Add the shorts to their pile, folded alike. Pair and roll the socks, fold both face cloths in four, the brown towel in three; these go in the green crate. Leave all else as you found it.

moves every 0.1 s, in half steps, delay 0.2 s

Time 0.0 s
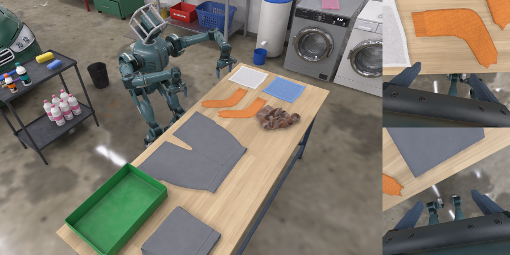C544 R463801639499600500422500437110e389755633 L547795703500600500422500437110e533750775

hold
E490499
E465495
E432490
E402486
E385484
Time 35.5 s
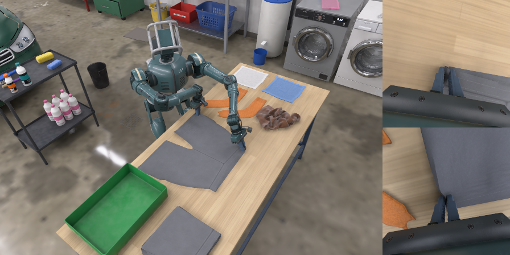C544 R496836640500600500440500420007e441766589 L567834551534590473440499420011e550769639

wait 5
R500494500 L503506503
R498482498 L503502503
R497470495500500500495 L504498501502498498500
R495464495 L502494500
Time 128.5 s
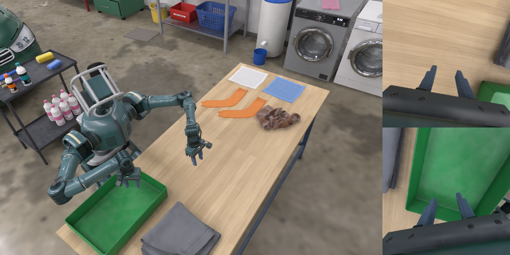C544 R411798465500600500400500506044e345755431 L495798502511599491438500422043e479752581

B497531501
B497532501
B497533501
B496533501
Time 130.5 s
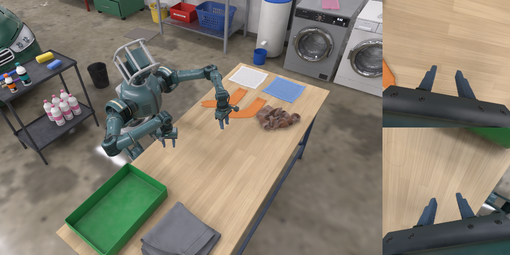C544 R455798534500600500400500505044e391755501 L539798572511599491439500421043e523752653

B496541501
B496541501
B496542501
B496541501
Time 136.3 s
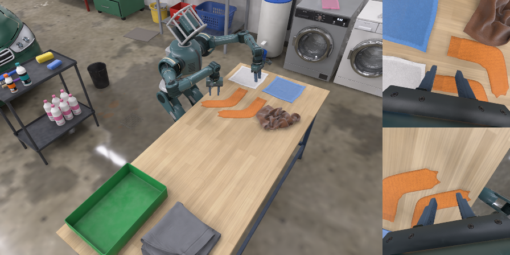C544 R525798646500600500400500502044e460755610 L607798686511599492441500419043e588752765

R529548482500504497500 L519548469501500504500
R529552482 L520552470502500506500
R529556482500502497500 L519558469503500508500
R525558484 L517558473503500508500
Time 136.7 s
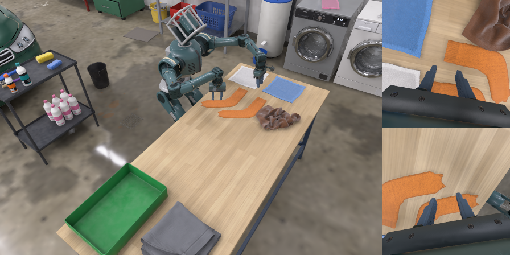C544 R530808642500600500400500504044e462759609 L611808680508599493441499419043e588757758

R519560486499502498500 L513558478502502506500
R513558491499504498500 L510556483504502505500
R511554495500502497500 L507554490504500505500
R508548497 L505548494502500503500
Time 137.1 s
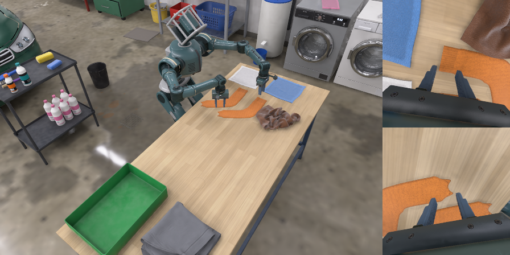C544 R535822639501600500400501506044e465766609 L615822674502600496440498420043e585766746

R504544499499500498500 L502542496502500503500e494516485
R503536500 L500534497
R502530499 L502528499501500502500
R502516499 L500516500
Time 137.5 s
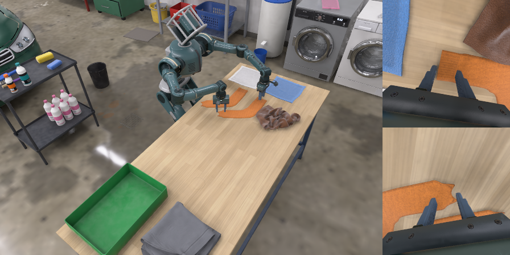C544 R536831639502600500400502506044e466770609 L615830673499600498440498420043e583770743

R500504500
hold
hold
hold
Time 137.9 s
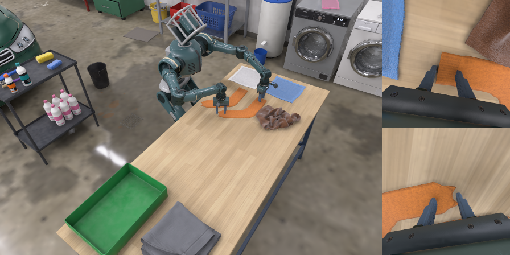C544 R536834639503600500400503506044e466772609 L616833673499600498440498420043e583772741

R500502500 L500502500
R500506500 L500506500
R500508500 L500508500
R500508500 L500506500
R500506500 L500506500
R500506500 L500506500
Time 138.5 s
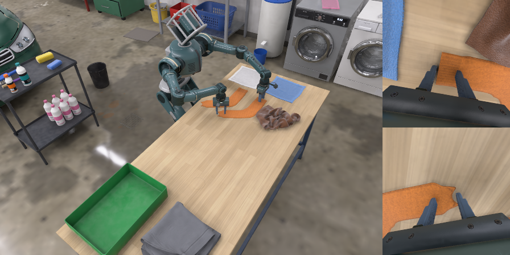C544 R536835639503600500400503506044e466772609 L616834673499600498440498420043e583772741

R500506500 L500508500
R502506499 L500508500
R502508499 L500508500
R500508500
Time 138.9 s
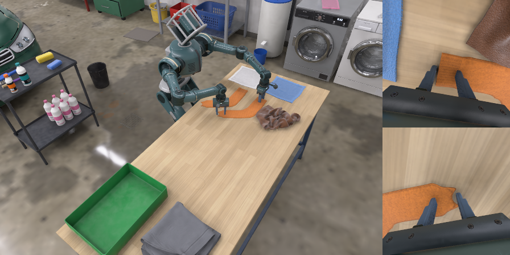C544 R536836639503600500400503506044e466773609 L616835673499600498440498420043e583773741

R500508500
hold
hold
R500506500
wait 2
R500506500501500502495 L499508498501500502496
R502506499
R502506499501500502494 L499508498502500499493
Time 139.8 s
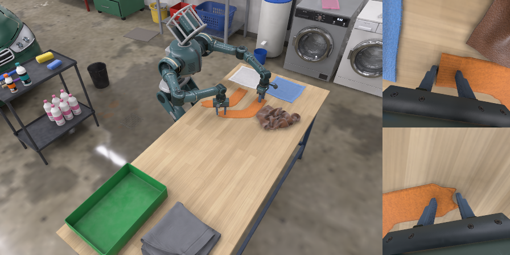C544 R537836639503600500400503506044e466773609 L616835673499600497440497420043e583773741

R503506500 L498508497
R503508500498500501495 L500508500502498499496
L499508498
R500506500501500502495 L500508500503500500494
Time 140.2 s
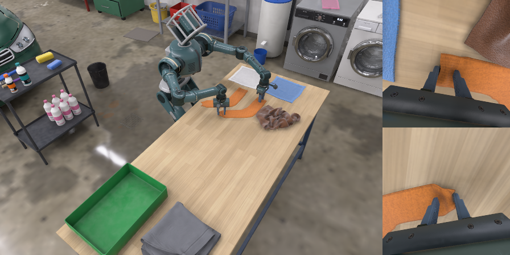C544 R537836639503600500400503506033e466773610 L615835673499600497440497420032e582773741

R502506499 L499508498
R502506499500500503494 L500508500502500499495
R502508499 L499508498500500500500
R502508499500500503495 L500508500500500500494
